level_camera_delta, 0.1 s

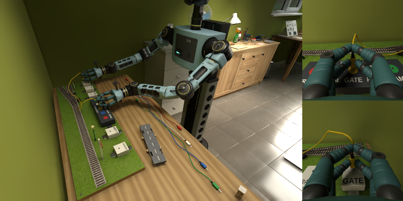R -482 517 1091, -86 14 -50, -50 2 87, 0, tips 19 -3 130, 19 6 132, -19 10 131, -19 -11 131. L -274 509 755, -86 13 -50, -50 5 87, 0, tips 19 4 130, 19 -5 132, -19 -10 131, -19 12 130. Base. Camera 605, 2 55 84, 100 -3 0

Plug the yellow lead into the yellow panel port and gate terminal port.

R501506501500500500500t500530478i500456459m500457463r500544463 L501505501500500500500t500471478i500545458m500542465r500459467
